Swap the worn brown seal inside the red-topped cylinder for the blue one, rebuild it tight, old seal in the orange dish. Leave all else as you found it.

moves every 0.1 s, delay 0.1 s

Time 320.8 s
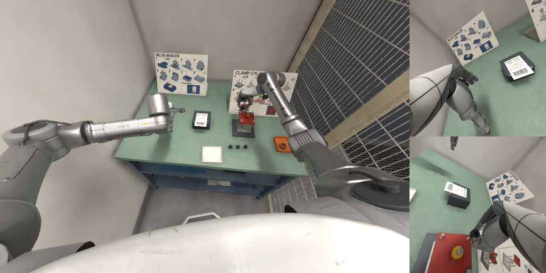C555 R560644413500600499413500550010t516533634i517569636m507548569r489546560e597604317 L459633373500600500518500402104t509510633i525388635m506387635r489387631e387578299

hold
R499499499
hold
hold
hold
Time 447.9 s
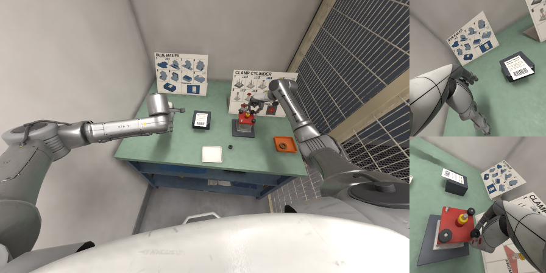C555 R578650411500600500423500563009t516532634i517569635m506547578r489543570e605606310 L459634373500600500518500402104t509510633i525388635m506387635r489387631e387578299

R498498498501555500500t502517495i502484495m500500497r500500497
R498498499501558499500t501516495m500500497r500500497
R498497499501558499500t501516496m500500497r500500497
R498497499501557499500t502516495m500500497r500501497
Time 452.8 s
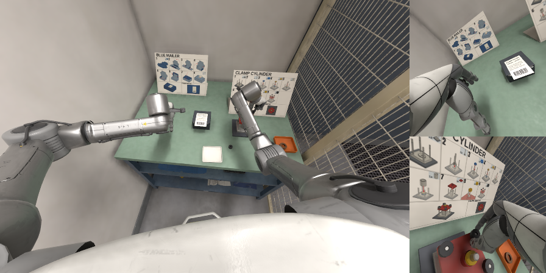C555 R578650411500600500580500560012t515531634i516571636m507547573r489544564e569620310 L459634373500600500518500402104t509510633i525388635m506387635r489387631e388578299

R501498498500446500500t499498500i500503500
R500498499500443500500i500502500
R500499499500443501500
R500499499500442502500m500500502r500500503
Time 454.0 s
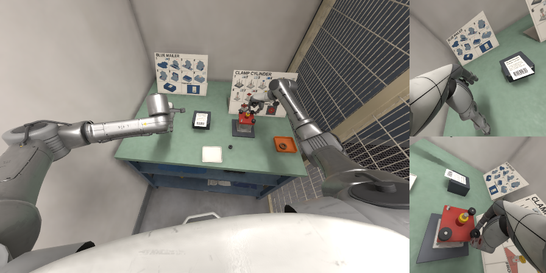C555 R578651411501600500419501559010t516532634i516569635m506547578r489544569e607603311 L459634373500600500518500402104t509510633i525388635m506387635r489387631e387578299

R499497498500554500500t501516495i503483494m500500497r500500497
R498497499501557500500t501515495m500500497r500500497
R498497499501557499500t501515496m500500497r500501497
R499497499501557499500t501516495m500500497r500501497
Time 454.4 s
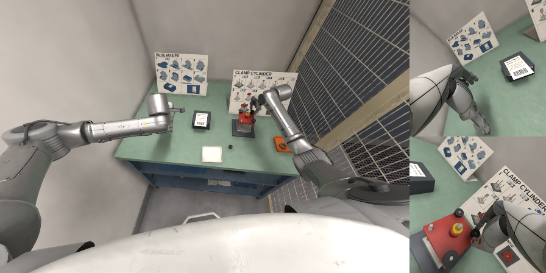C555 R578650411499600499478501598009t516533634i517569635m507548574r489544565e600616302 L458633373500600500518500402104t509510633i525388635m506387635r489387631e387577300

R499497499501558498500t501516495m500500497r500501497
R499497499500558498500t501517495m500500497
R499497499500552498500t501509498i501491498m500500499
R498497499500541498500t500501500i500499500m500500502r500500501
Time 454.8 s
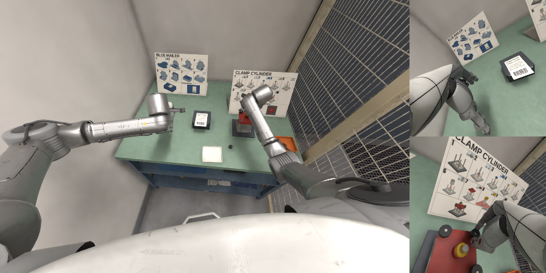C555 R578651411498600500557501582009t516532634i517568635m507548570r489545562e579622305 L459633373500600500518500402104t509510633i525388635m506387635r489387631e388577300

R499496499500522498500t500500499i500501500m500500502
R499497499500497498500t500500499
R500499499499474499500t500499500i500500499
R501499498499457499500i500501500
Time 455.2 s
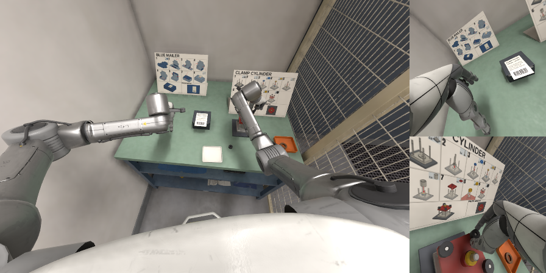C555 R578650411499600500580500560012t515531634i517570636m507548571r489545562e571620309 L459633373500600500518500402104t509510633i525388635m506387635r489387631e388577299

R500499498500446500500t499497500i500503500e546503481
R500499499500443501500
R500499499500443501500m500500502r500499502
R500498499500442502500m500499505r500499505
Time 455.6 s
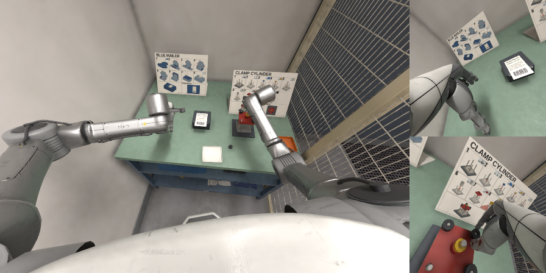C555 R578651411501600499522501598016t515528634i517573635m507548571r489545562e588622303 L459633374500600500518500402104t509510633i525388635m506387635r489387631e387578300

R500498498500442502500t500503500i499497500m500499508r500499508
R501497499500443502500t500504500i499496500
R501497499500449502500i500495500m500501504
R500496500500460503500t500503501i500495500
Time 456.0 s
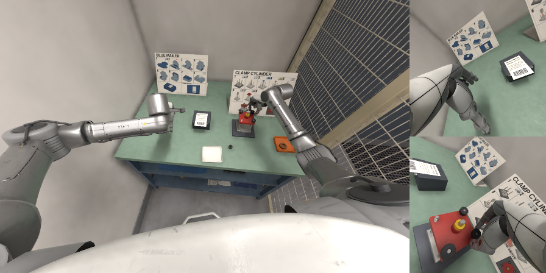C555 R577651411502600499442502581013t515530634i516572636m507546579r489543570e606610306 L459633374500600500518500402104t509510633i525388635m506387635r489387631e387578300

R499496499500478503500t500503501i500499500
R499496498500503502500t500501500i501496499
R500498498500526500500t501508497i502490497m500500498r500500498
R499499498500544500500t501514495i502483495m500500496r500500497e490529478
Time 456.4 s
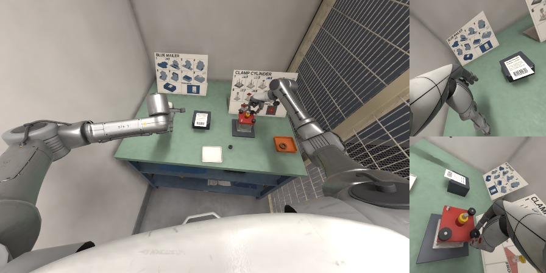C555 R578650411500600500419500559012t515531635i516571636m507547580r489544571e608603311 L459634373500600500518500402104t509510633i525388635m506387635r489387631e387578299

R499498498500554500500t501516495i502482494r500500497
R499498499501556500500t501515495i502482494m500500497r500500497e464534485
R499498499501557499500t501515495m500500497r500500497
R498498499501558499500t501515496m500500497r500500497
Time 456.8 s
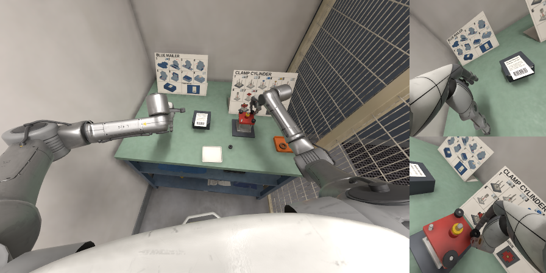C555 R578651411499600499477501597009t516533634i516569635m507548576r489544567e601616302 L459633373500600500518500402104t509510633i525388635m506387635r489387631e387578300

R499498499501558498500t501515496m500500497r500501497
R499498499500558498500t501516496i503483495m500500497r500501497
R499497499500552498500t501509498i502491498m500500499r500500499e453492527
R499497499500541498500t500501500i500499500m500500502r500499502
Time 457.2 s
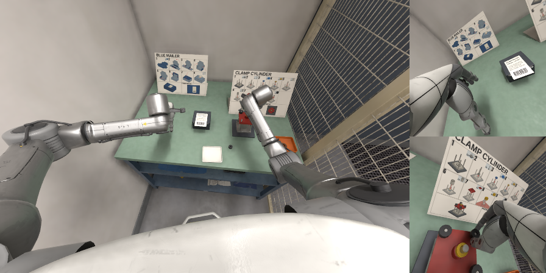C555 R578651411498600500557501582010t515532634i517568635m507548572r489545563e579622305 L459634374500600500518500402104t509510633i525388635m506387635r489387631e388578300

R499498499500527498500t500500499i499501500
R499498499499513498500i499501500
R500498499499504499500t500500499i500501500
Rt500499500i500501500
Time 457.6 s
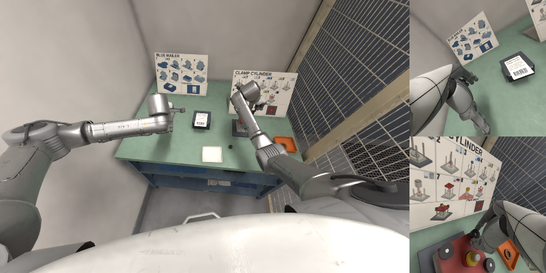C555 R578650411500600500586500551012t515530634i516570636m507548574r489544565e569619311 L459633373500600500518500402104t509510633i525388635m506387635r489387631e388578300

Rt500498500i500503499
Rt500498500
R499499499500495500500i500502500m500500501r500500501
R499499499500484500500m500500502r500500503
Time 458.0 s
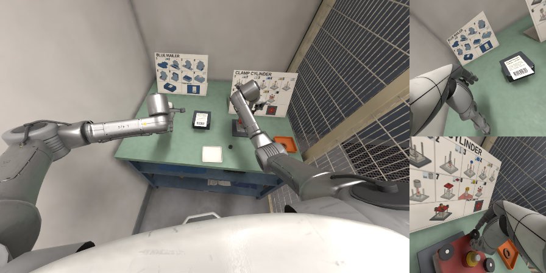C555 R578650411500600500586500551015t515529634i517573635m507548574r489544565e569618312 L459633374500600500518500402104t509510633i525388635m506387635r489387631e387578300

R500499498500470500500i500501500m500499504r500500504
R501499498500456500500t500499501r500500504e539508480
R501499498500447501500m500500502r500500503
R501499498500443501500m499500502
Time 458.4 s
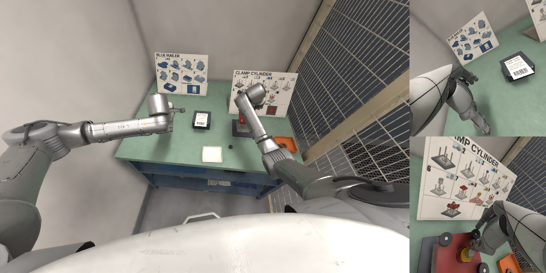C555 R578650411501600499559500581017t515528634i517574635m507547578r489543569e579622306 L459633373500600500518500402104t509510633i525388635m506387635r489387631e388578300

R500498499501442501500
R500498499501442502500
R500498499500443502500t501504500i500499501
R500497499500443502500t501506500i499497501
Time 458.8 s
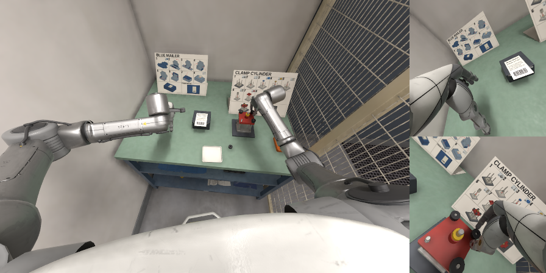C555 R578651411502600499470501595017t515527634i517575635m506547580r489543571e604613304 L459633374500600500518500402104t509510633i525388635m506387635r489387631e387578300

R501497499500448502500t501506500i500495500
R501496499500459503500i500493500
R499496499500478502500t500504499i500494499
R498497499500503501500t501510497i502488497m500500498r500500498
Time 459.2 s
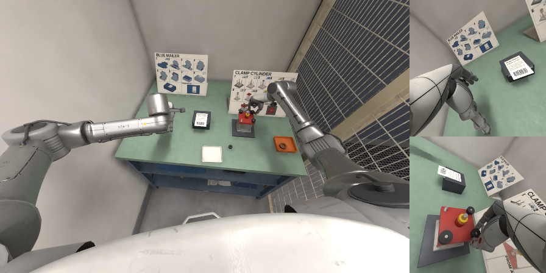C555 R578651411501600500420501559011t515532635i516572636m506547580r489543571e609602311 L458633374500600500518500402104t509510633i525388635m506387635r489387631e387578300

R499498498500526501500t501517494i502484494m501500496r500500497
R500498498500544501500t501517494r500500497e491529477
R499498498500554500500t501518494i502482494m500500497r500500497
R498497499501557500500t501517495m500500497r500500497
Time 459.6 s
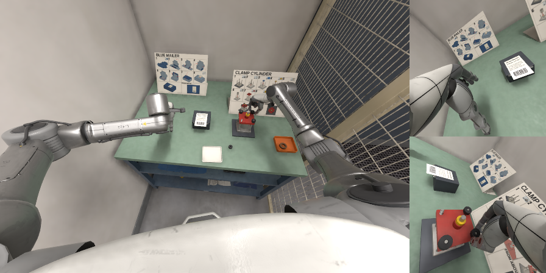C555 R578651411500600499440501580008t516534634i516570635m507547576r489543568e608608306 L459633373500600500518500402104t509510633i525388635m506387635r489387631e387578299

R498497500501557499500t501516495m500500497r500500497
R498497500501557499500t501517495m500500497r500501497
R499497500501558498500t501517495m500500497r500501497
R499497499500558498500t501518495i503483495m500500497r500501497
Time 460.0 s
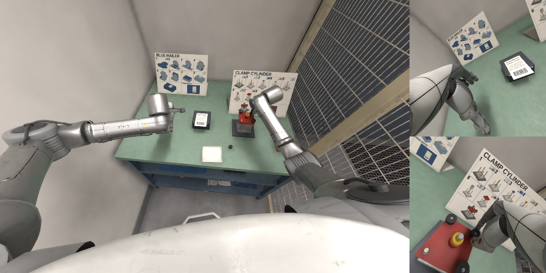C555 R578651411498600499518501598009t516533634i516569635m507547573r489544564e593620302 L459633374500600500518500402104t509510633i525388635m506387635r489387631e387578300

R499497499500552498500t501510498i502491498m500500499r500500499
R499497499500541498500t500501500i500499500m500500502r500499502
R499497499500523498500t500500499i499501500
R499497499500497498500t500500499
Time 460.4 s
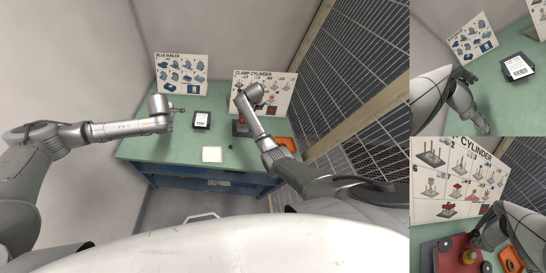C555 R578651411498600500580501560010t515532635i517569636m507547571r489544562e573620309 L459634373500600500518500402104t509510633i525388635m506387635r489387631e388578300

R500498499500474499500t500500499i500501499
R501499498500456500500
R501499498500446500500t499497500i500503500e548501481
R501499499500443500500i500503500
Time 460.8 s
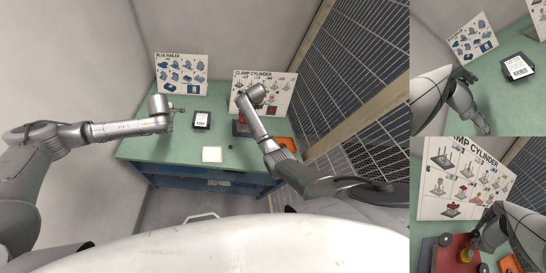C555 R578651411500600499559500581012t515531634i516571635m507547572r489544564e579622306 L459633373500600500518500402104t509510633i525388635m506387635r489387631e388578300

R500499499500443501500t500497500m500500501r500500501
R500498499500442502500m500500502r500500504
R500498498500442502500t501503500i500497500m499500508r500500507
R501497499500443502500
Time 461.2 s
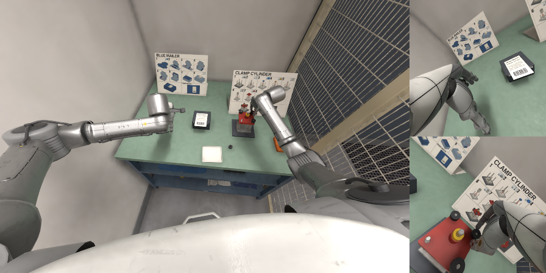C555 R577651411502600499480502598017t515527634i516574635m507547573r489544566e601616303 L459634374500600500517500402104t509510633i525388635m506387635r489387631e387578300

R501497499500448502500i500496500
R500496499500459502500t501503500i500496500
R499496499500479502500i500496500
R499496499500504502500t500500501i500501500
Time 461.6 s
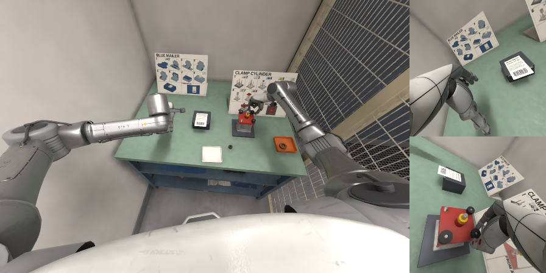C555 R578651411502600500419501559011t515531634i516571635m506547580r489544571e609601312 L458634374500600500518500402104t509510633i525388635m506387635r489387631e387578300

R500497498500526501500t500505499i500495499m500500499
R499499498500543500500t501512497i502488497m500500497r500500497e492530477
R499499498501553500500t501516495i502483495m500500496
R498499499501557500500t501514496m500500496r500500497
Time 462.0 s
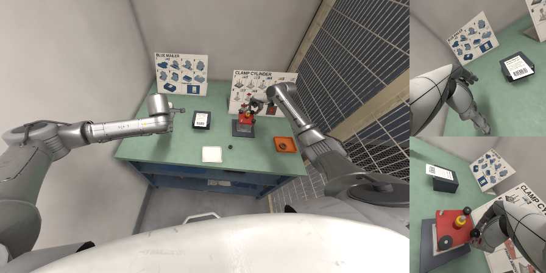C555 R578650411500600499440501580009t516533634i517570636m507547579r489544570e609607307 L459633373500600500518500402104t509510633i525388635m506387635r489387631e387578300

R498498499501557499500t501515495i502482494m500500497r500500497
R498498499501558499500t501515496m500500497r500500497
R499498500500558498500t501515496m500500497r500500497
R499498500500558498500t501515496m500500497r500501497
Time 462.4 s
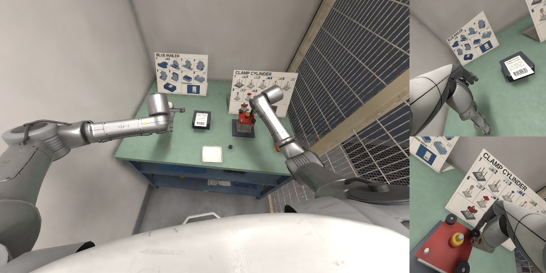C555 R578650411498600500529501596009t516533634i516569635m507547574r489544566e588621304 L459633374500600500518500402104t509510633i525388635m506387635r489387631e387578300

R499498499500552498500t500509498i501491498m500500499r500500499
R499498499500541498500t500502499i500501500m500500502r500500502
R499498499500522498500t500501499i500501500
R499498499500496498500t500501500i500501500
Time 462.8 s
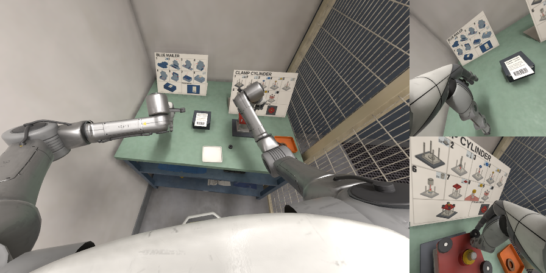C555 R578650411498600500580501560010t515531634i516569635m507547573r489544564e574619310 L459633373500600500518500402104t509510633i525388635m506387635r489387631e388578300

R500499498500473499500t500500499i500501500
R501499498499456500500t500499500i500501500e538505481
R501499498500447500500t500497500i500503500
R500499499500443500500
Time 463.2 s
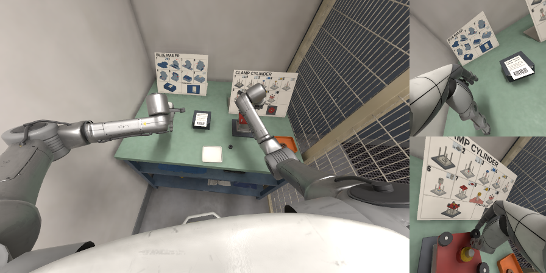C555 R578650411500600499559500581012t515531634i516572635m507547574r489544566e581621306 L459633373500600500518500402104t509510633i525388635m506387635r489387631e388578300

R500499499500442501500m500500502r500499502
R500498499500443502500t500499500r500499503
R500498499500443502500t501503500i500497500m500500505r500500505
R500497499500443502500t501504500i500495500
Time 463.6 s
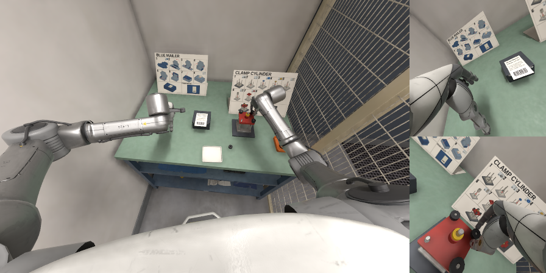C555 R578651411502600499480501598016t515528634i517574635m507547576r489543568e602615303 L459633374500600500518500402104t509510633i525388635m506387635r489387631e387578300

R501497499500448502500t501504500i500495500
R500496499500459502500t501503500i500495500
R499496499500478502500t500501500i500496499
R499496499500503502500t500508498i501489497m500500498r500500498
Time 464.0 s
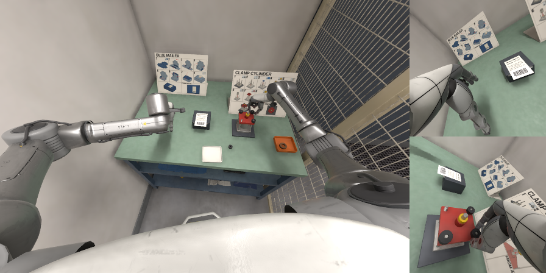C555 R578651411502600500420501560011t515532634i516571636m507547580r489544571e610601311 L458633374500600500518500402104t509510633i525388635m506387635r489387631e387578300

R499497498500526501500t501515496i502484495m500500496r500500497
R499498497500544500500t501517495i503483495r500500497e494528477
R498498497501553500500t501517495i503482494m500500497r500500497
R498498498501557500500t501516495m500500497r500500497
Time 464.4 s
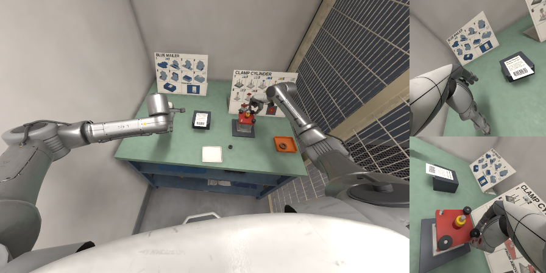C555 R578651411500600499440501580009t516533634i516570636m507547576r489544569e610606306 L459633373500600500518500402104t509510633i525388635m506387635r489387631e387578299

R498498499501558499500t501516495m500500497r500500497
R497497499501558499500t501516495m500500497r500500497
R497497499501557499500t501516495m500500497r500501497
R498497500500557498500t501516495m500500497r500501497
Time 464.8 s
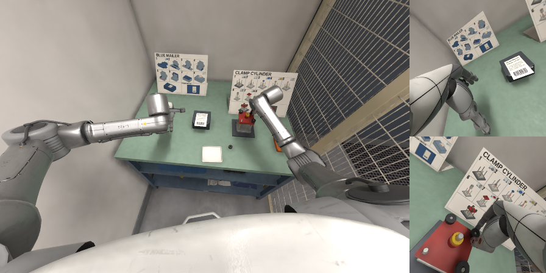C555 R578651411499600499519501598009t516533634i516569635m507547573r489544565e595619302 L459633374500600500518500402104t509510633i525388635m506387635r489387631e387578300

R498497500500552498500t500509498i501490498m500500499r500500499
R498497500500541498500t500502500i500499500m500500502r500499502
R498497499500527498500t500501500i500502500
R499497499500513498500t500501500
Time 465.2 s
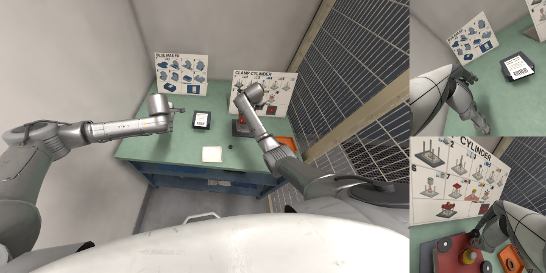C555 R578651411498600500580501560011t515531634i516569636m507547571r489544563e576619310 L459634374500600500518500402104t509510633i525388635m506387635r489387631e388578300

Rt500500499i500501500
Ri500501500
Rt500497499i500504500
Ri500503500
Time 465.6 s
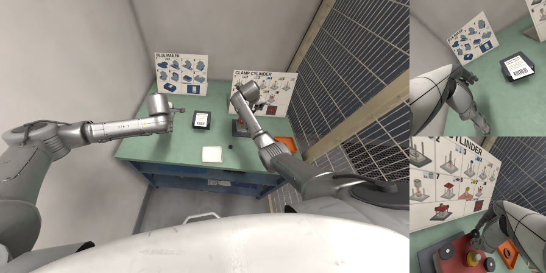C555 R578650411500600500586500551013t515530634i516571636m507547573r489544565e572618312 L459633373500600500518500402104t509510633i525388635m506387635r489387631e387578300

R500499499500495500500m500500501r500500501
R500499499500484500500m500499503r500500504
R500499499500470500500t500499501m500499504r500500505
R501499498500456500500m500499504r500500504e540505480
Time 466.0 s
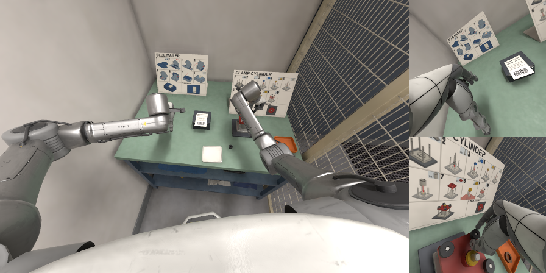C555 R578650411500600500581500559016t515528633i516574636m507547574r489544566e575619310 L459634373500600500518500402104t509510633i525388635m506387635r489387631e388578300

R501499498500446501500r500500503
R501499498500443501500m499500502
R500499498500443501500m499501502
R499498498500443502500
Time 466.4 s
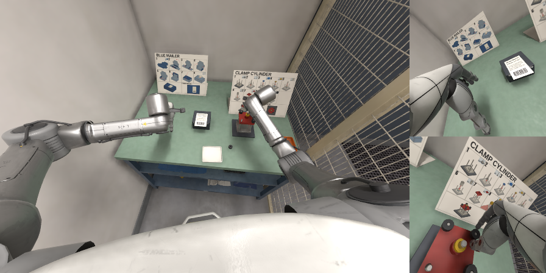C555 R578651411501600499522501598017t515527634i516575636m507546578r489544571e593619303 L459634374500600500518500402104t509510633i525388635m506387635r489387631e387578300

R500498499500443502500t501504500i500496500m500501502
R500498499500443502500t501506500i500494500
R501497499500448502500i500494500
R500496499500459503500t500501499i500498499
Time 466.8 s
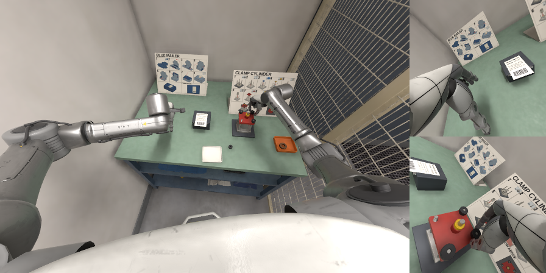C555 R578651411502600499435502576012t515531635i517571636m507547580r489544571e611602309 L459634374500600500518500402104t509510633i525388635m506387635r489387631e387578300

R499496499500478502500t500506498i501492497m500500499r500500499
R499497498500503501500t501512497i502486496m500500496r500500497
R500497498500526501500t501517495i502484495r500500497
R499497497500544501500t501516495m500500497r500500497e495528477
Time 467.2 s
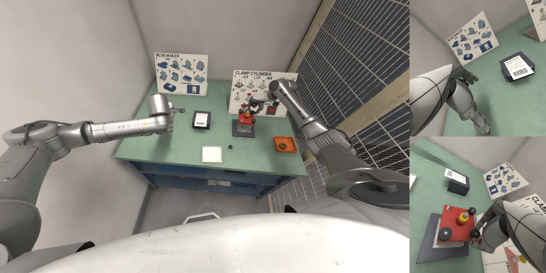C555 R578651411501600500419501559010t516532634i517569635m507547579r489544570e611599311 L459634373500600500518500402104t509510633i525388635m506387635r489387631e387578299

R499498498500553500500t501516495i502484495m500500497r500500497
R498498498501557499500t501515496m500500497r500500497
R498497499501557499500t501515496i503483495m500500497r500500497
R498497499501557499500t501515496m500500497r500501497
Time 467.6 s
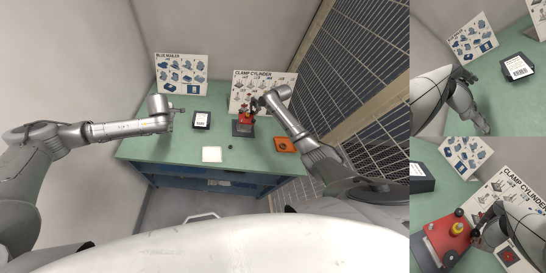C555 R578651411499600499478501597009t516533634i516569635m507547574r489544566e606612303 L458634373500600500518500402104t509510633i525388635m506387635r489387631e387578300

R498497500501557499500t501515496m500500497r500501497
R499497499501558498500t501516495m500500497r500501497
R498497499500553498500t501509498i501492498m500500499r500500499
R498497499500542498500t500502500i499500500m500500502r500499502
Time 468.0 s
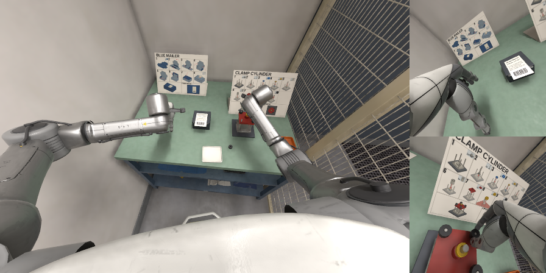C555 R578651411498600500557501582009t516532634i518568635m507547570r489545562e586620306 L459634374500600500518500402104t509510633i525388635m506387635r489387631e387578300

R499497499500522498500t500501500i500501500
R499498499500497498500t500500499i500501500
R500499499499474499500t500500499i500501499
R501499498499456500500t500499500i500501500
